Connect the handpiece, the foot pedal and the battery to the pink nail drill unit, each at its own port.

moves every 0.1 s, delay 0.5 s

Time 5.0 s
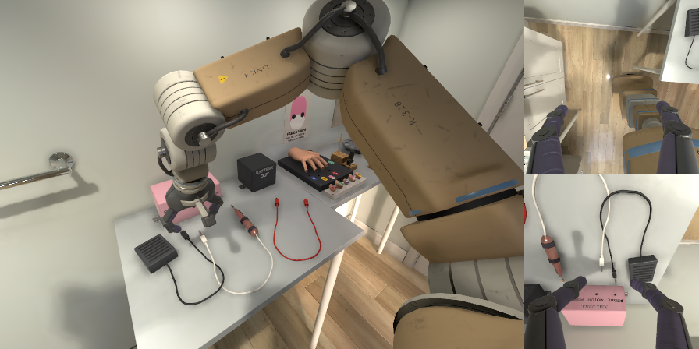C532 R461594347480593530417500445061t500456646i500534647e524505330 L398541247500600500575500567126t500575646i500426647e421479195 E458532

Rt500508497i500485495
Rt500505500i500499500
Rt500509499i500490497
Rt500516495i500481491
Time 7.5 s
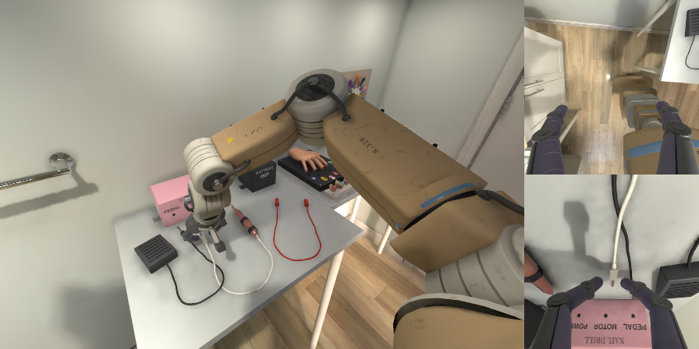C532 R461618359475588540415500448025t500479646i500521647e522527339 L398541247500600500575500567126t500575646i500426647e421479195 E458532

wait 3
Rt500505500i500495500
hold
Rt500505500i500495500
Rt500505500i500495500
Rt500505500i500495500
Rt500505500i500495500
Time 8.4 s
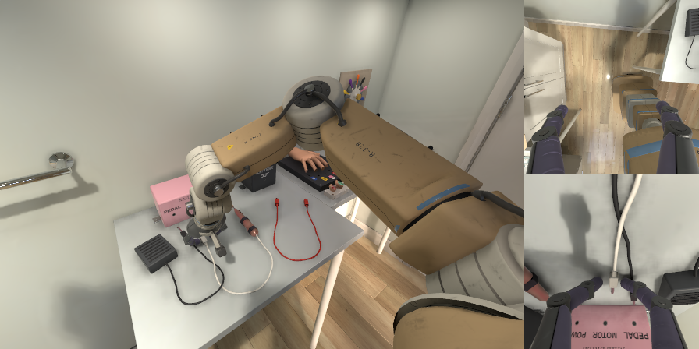C532 R461620359475588540415500448024t500480646i500520647e522528340 L398541247500600500575500567126t500575646i500426647e421479195 E458532

Rt500501499i500498499
Rt500513494i500480491
Rt500525486i500464478
Rt500532479i500455466
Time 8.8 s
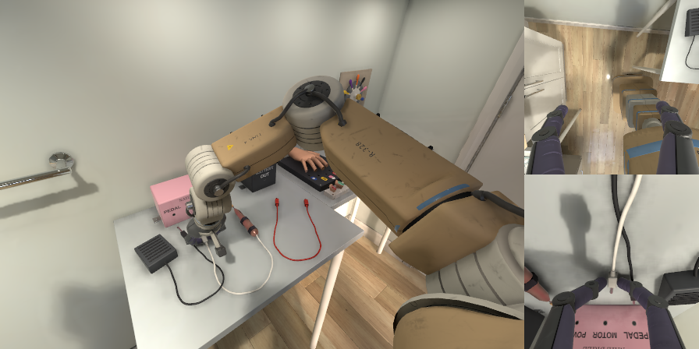C532 R461620359475588540415500448012t500486646i500515647e522528340 L398541247500600500575500567126t500575646i500426647e421479195 E458532

R501494499i500456467
R501487499t500531480
R499481503i500455467
R497477509500499500500t500530481e503487497
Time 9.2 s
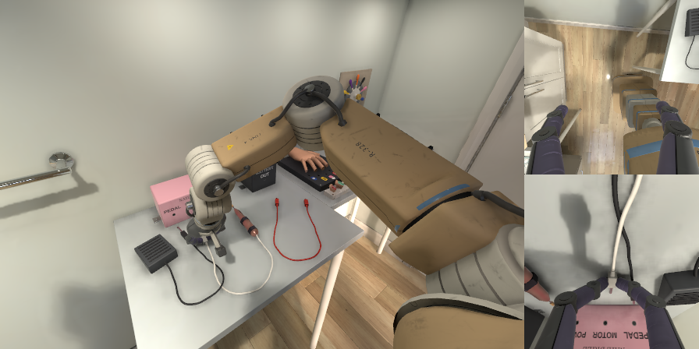C532 R461620359475588540415500448007t500489646i500512646e522528340 L398541247500600500575500567126t500575646i500426647e421479195 E458532

R495481517500497500500
R493491524500495500500e503505503
R493499524500495500500e502513505
R496501519500496500500e500512504
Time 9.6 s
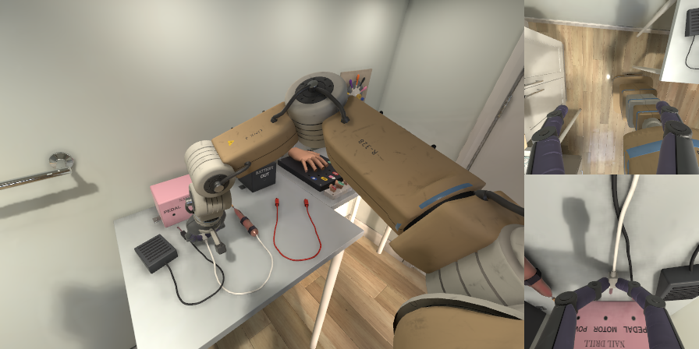C532 R460615360475588540415500448006t500490645i500512646e523525340 L398541247500600500575500567126t500575646i500426647e421479195 E458532

R498499511501498500500
hold
hold
R500499499
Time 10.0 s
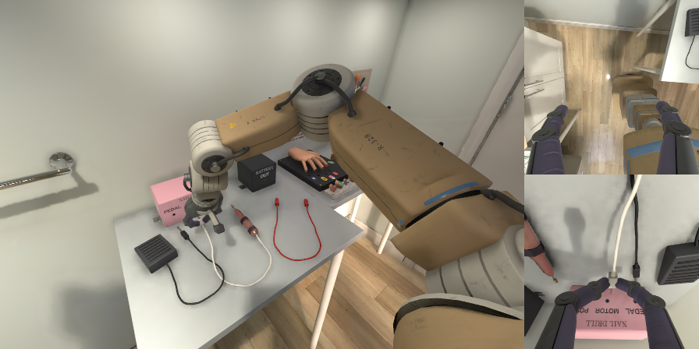C532 R457611369473588538418500443006t500490645i500512646e525525340 L398541247500600500575500567126t500575646i500426647e421479195 E458532

hold
hold
hold
hold
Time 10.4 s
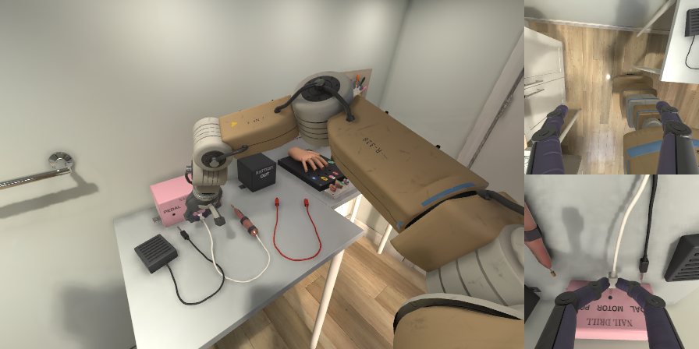C532 R457611372473588538419500442006t500490645i500512646e525526341 L398541247500600500575500567126t500575646i500426647e421479195 E458532

R497498505500499500500
R494499510500498500500
R493499511500498500500
R494499510
R493498510
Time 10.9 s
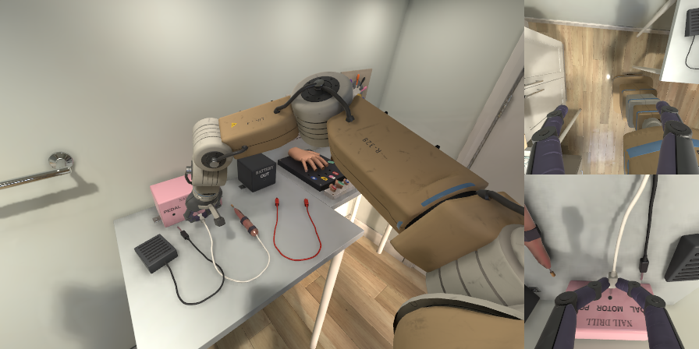C532 R457611372472588538419500442006t500490645i500512646e525526341 L398541247500600500575500567126t500575646i500426647e421479195 E458532

R492498510
R492499510
R492499512
R491498513
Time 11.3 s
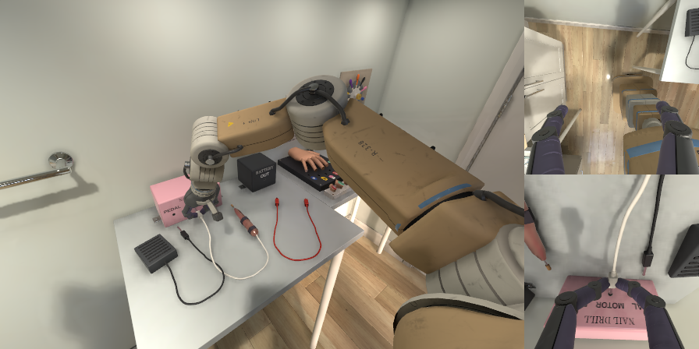C532 R454612376472588538420500440006t500490645i500512646e523528340 L398541247500600500575500567126t500575646i500426647e421479195 E458532

R491499513
R494499509i500455466
R495498507
R497498504
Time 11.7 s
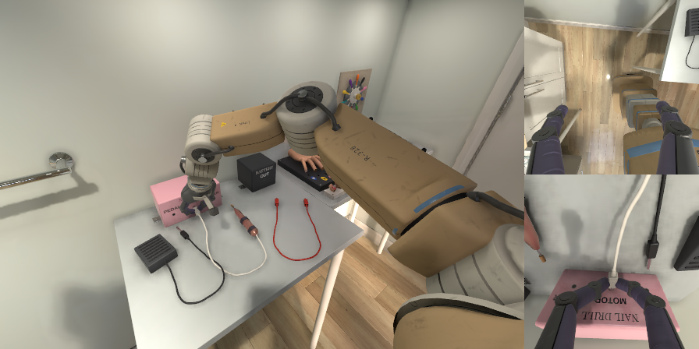C532 R451612381472589537420500440006t500490645i500512646e519530339 L398541247500600500575500567126t500575646i500426647e421479196 E458532

R499498501
R501498499
R502498497
hold
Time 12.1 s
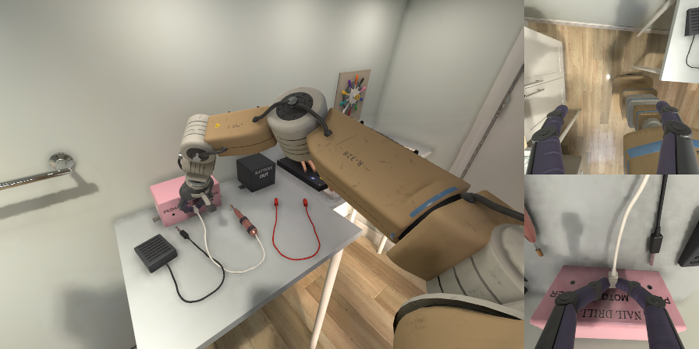C532 R449612384473589537420500439006t500490644i500512646e515532339 L397541248500600500575500567126t500575646i500426647e420479197 E458532

hold
hold
hold
hold
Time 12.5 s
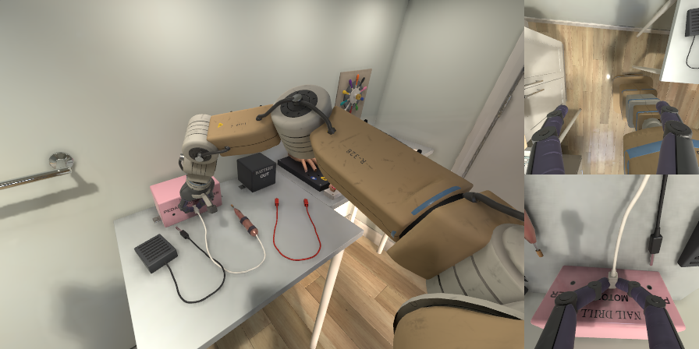C532 R450612382472588538420500440006t500490645i500512646e518531339 L397541248500600500575500567126t500575646i500426647e421479196 E458532

hold
hold
Rt500517492i500474487
Rt500500499i500499500
Rt500498500i500502500
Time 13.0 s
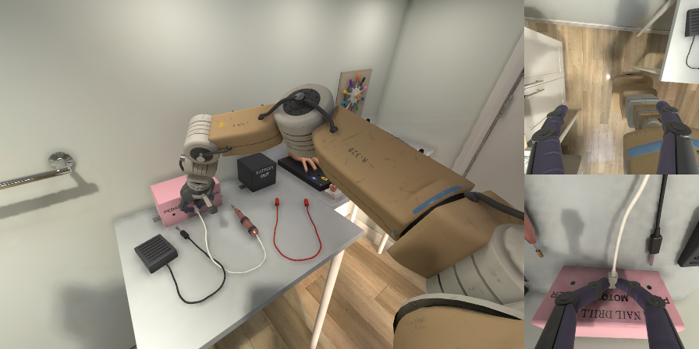C532 R450612382472588538420500440006t500490645i500512646e519530339 L398541247500600500575500567126t500575646i500426647e421479195 E458532

Rt500496500i500504500
Rt500493500i500507499
Rt500491501i500507500
Rt500494501i500505500
hold
R502494497
R503487495
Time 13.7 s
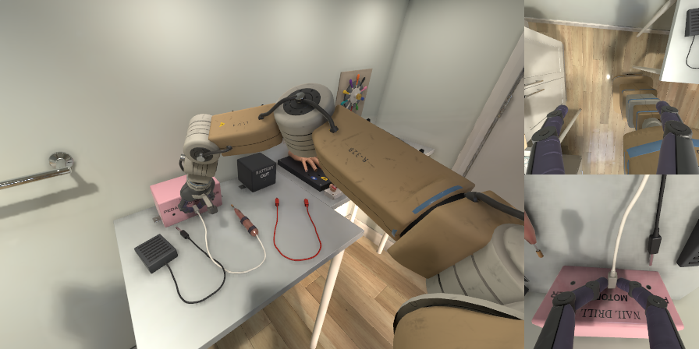C532 R450612382472588538420500440012t500487645i500515647e519530339 L398541247500600500575500567126t500575646i500426647e421479195 E458532

R503483488500497500500
R501485476500493500500
R497492469500491500500e504488498
R494502467499489500500e499497499
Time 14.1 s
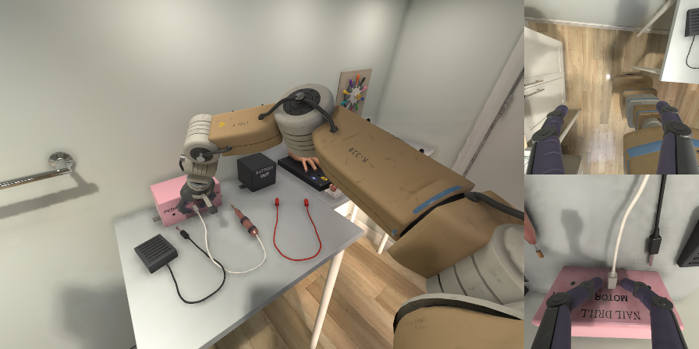C532 R450612382472588538420500440026t500479646i500521646e519530339 L398541247500600500575500567126t500575646i500426647e421479195 E458532

R492506470499489500500e498502500
R494506478500492500500
R497503486500495500500
hold
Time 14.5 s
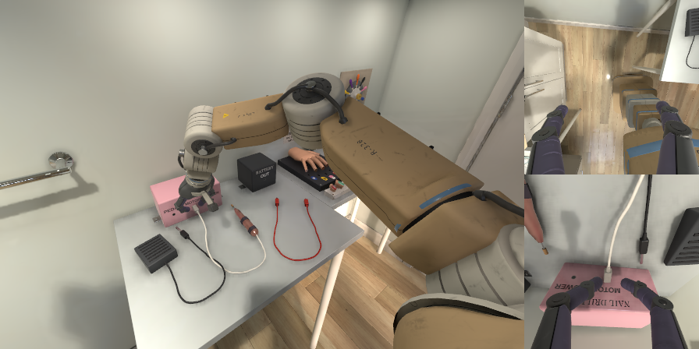C532 R450606376469588536423500436026t500479646i500521646e522526339 L398541247500600500575500567126t500575646i500426647e421479195 E458532

R501499498
hold
hold
hold
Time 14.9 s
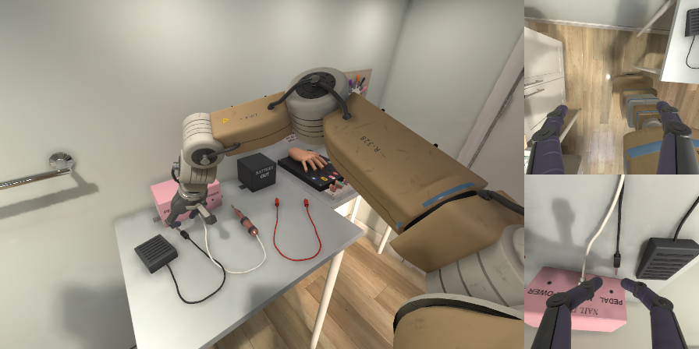C532 R447609363465588531434500425026t500479646i500521646e522525339 L398541247500600500575500567126t500575646i500426647e421479195 E458532

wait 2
R499505501
R497512503
R497518504
R498521503
R499517501500501500500
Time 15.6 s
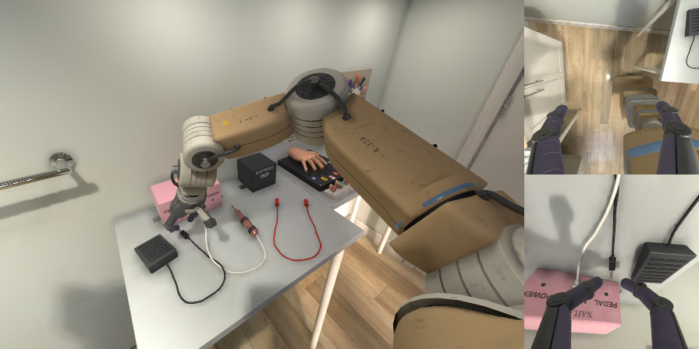C532 R447609363464588530435500424026t500479646i500521646e522525339 L398541247500600500575500567126t500575646i500426647e421479195 E458532

R500511500
R501505499
hold
hold
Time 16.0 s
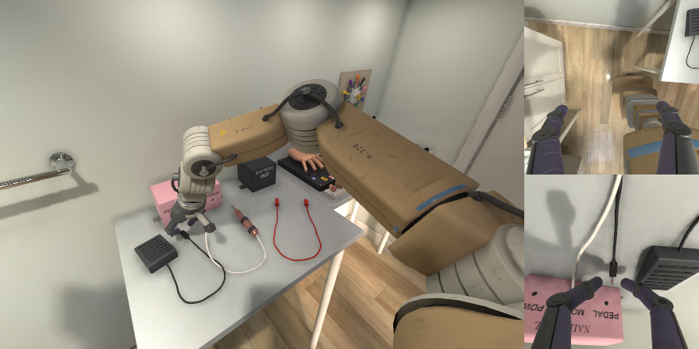C532 R445617364464588530435500424026t500479646i500521646e520530339 L398541247500600500575500567126t500575646i500426647e421479195 E458532

R501499499
hold
hold
hold
